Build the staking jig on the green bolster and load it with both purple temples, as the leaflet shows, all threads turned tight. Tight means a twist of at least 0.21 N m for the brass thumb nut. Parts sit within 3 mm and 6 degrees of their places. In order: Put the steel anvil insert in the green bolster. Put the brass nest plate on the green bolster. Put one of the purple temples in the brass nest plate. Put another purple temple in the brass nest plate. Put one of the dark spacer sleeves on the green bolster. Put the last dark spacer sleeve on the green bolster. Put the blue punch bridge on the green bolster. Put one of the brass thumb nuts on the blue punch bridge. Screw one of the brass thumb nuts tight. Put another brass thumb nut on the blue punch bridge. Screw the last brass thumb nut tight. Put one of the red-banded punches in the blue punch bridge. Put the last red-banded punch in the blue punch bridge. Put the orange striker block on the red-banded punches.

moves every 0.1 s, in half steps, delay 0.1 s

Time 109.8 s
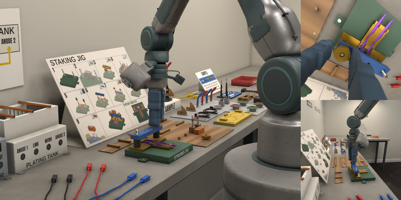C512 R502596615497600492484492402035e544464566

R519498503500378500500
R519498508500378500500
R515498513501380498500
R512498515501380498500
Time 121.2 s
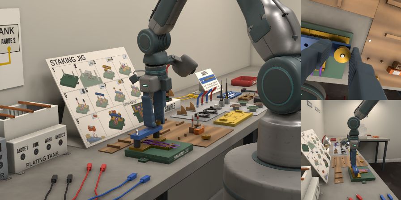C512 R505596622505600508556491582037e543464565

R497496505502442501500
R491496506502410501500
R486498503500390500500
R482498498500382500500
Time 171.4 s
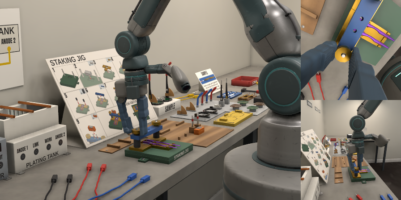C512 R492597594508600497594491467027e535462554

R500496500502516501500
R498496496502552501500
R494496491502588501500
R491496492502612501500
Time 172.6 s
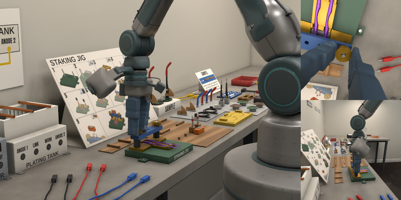C512 R486597592494600494440492421027e537461555

R494498513501622503500
R498498513502622501500
R501498513502622501500
R505498513502620501500
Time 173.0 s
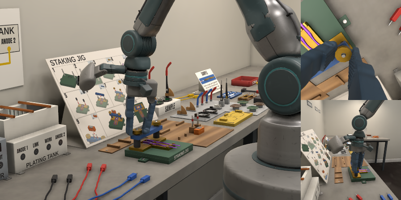C512 R485597595491600500400491496027e538461554

R507498512502616501500
R508498510502606501500
R510498507502588501500
R508498503502550501500
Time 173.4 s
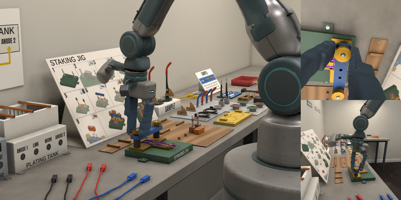C512 R486597598493600507429490570030e538460553

hold
hold
R504498501500526500500
R509498501500552500500
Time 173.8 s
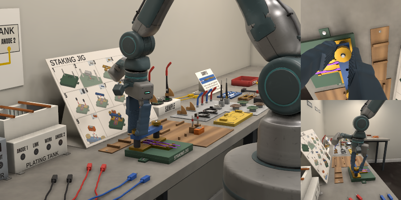C512 R487597598494599509446490584029e537460553

R511498502500570500500
R512498501500576500500
R512498501500574500500
R511498498500562500500
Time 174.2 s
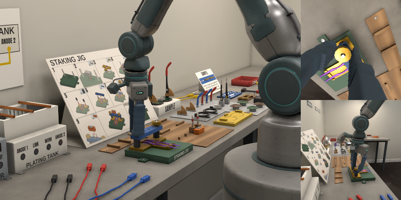C512 R488597599498600509488490599029e537460553

R507500497501536498500
hold
R501500498500502500500
hold
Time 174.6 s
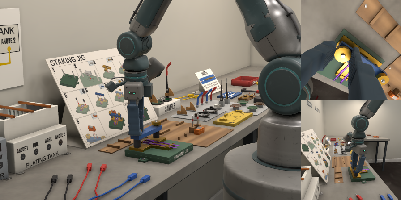C512 R489597599501600510516490598029e537461553

hold
R501500498500500500510
R501500498500500500506
hold
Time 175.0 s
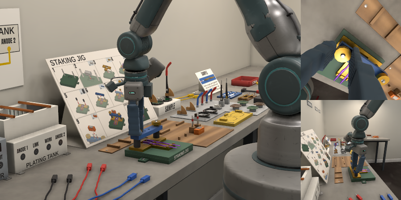C512 R489597599501600510517490598031e537461553

R502498497
hold
R503496499
R503496502
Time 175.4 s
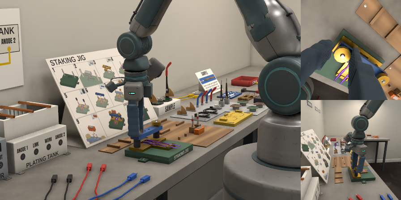C512 R489597599501600510517490598035e537461553

hold
hold
hold
R501488498
R501480498
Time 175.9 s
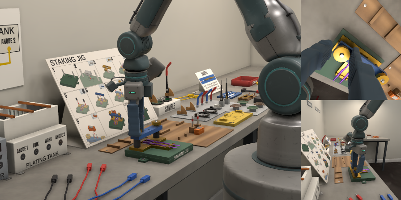C512 R489597599501600510517490598035e537461553

R503470499
R505464503500500500480
R520456521500506500500
R539458543499516502500
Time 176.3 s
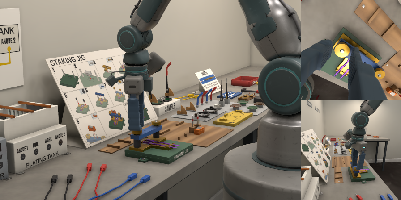C512 R489591600501600510517490598035e539459551

R561468568496524502500
R573484581494528501500
R578496589496530499500
R578502589497532501500
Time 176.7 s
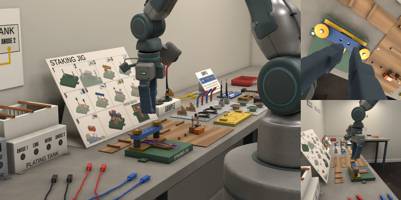C512 R500585612501600507531493595015e546457554

R578506589497532501500
R579510587497532501500
R576514588497530501500
R574518586499530502500
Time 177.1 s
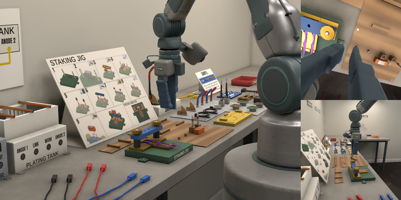C512 R516587631501600503552497585015e551461565

R572524583499530502500
R568528575499526502500
R550530555499520502500
R530528535500512500500
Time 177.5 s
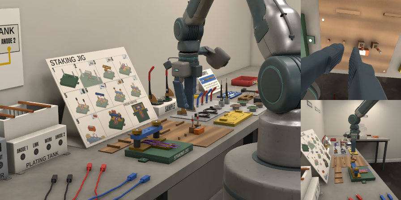C512 R531592649499600501569500573015e557468578

R513516513501506498500
R503504502
hold
hold
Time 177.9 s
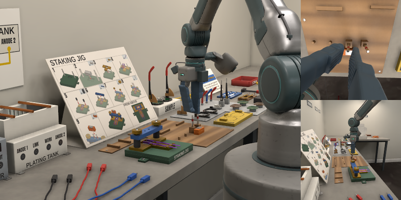C512 R536596654499600500573500568015e558471583

hold
hold
R498496496
hold
R498496496
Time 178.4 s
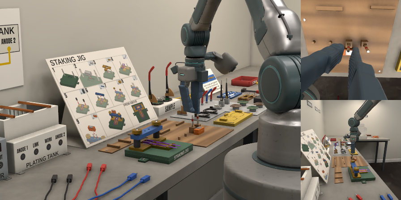C512 R536596654500600500573500568015e558471583

hold
hold
hold
R501502498
R503508499
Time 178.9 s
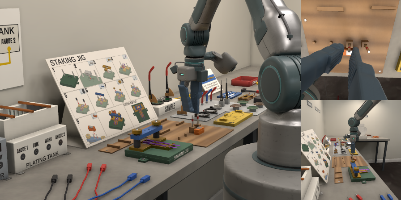C512 R535596653500600500573500568015e558471583

R501520498
R499530497
R498532496
R498526496
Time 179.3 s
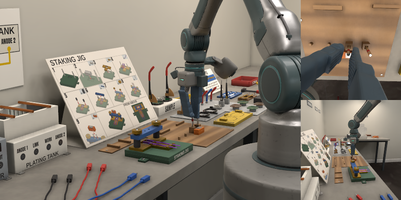C512 R535601653500600500573500568015e557473585

R498512496502500501500
hold
hold
R499498497500500500485
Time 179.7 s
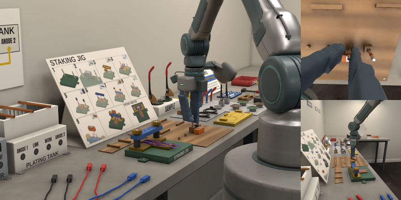C512 R535604653499600501573500568015e557474586

hold
hold
hold
hold
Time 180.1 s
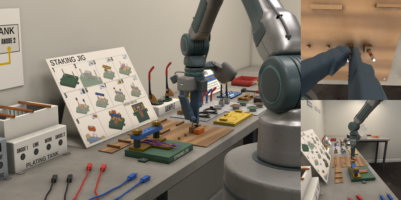C512 R535604653499600501573500568005e557474586

hold
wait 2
R501486498
R501474498
R499460497
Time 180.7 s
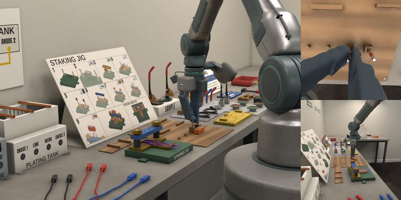C512 R535603653499600500573500568005e557474586

R498450496501498498500
R488440485500486500500
R477436470500470500500
R460440451500450500500
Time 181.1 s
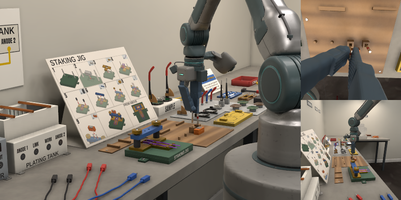C512 R534594652499600501570500571005e558469581

R449452439500436500500
R443464430500428500500
R443472428500426500500
R442478429500424500500
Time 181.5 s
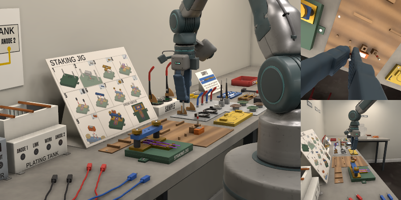C512 R525584641500600501534499594005e555462570

R442484429500424500500
R442490429499424502500
R441494426499424502500
R440498428499424502500
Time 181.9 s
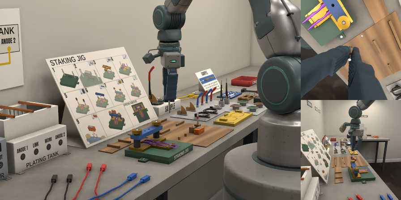C512 R512581626500600502479498598005e552458560

R442502429500424500500
R444512433500428500500
R449520439499434502500
R464526454497452501500
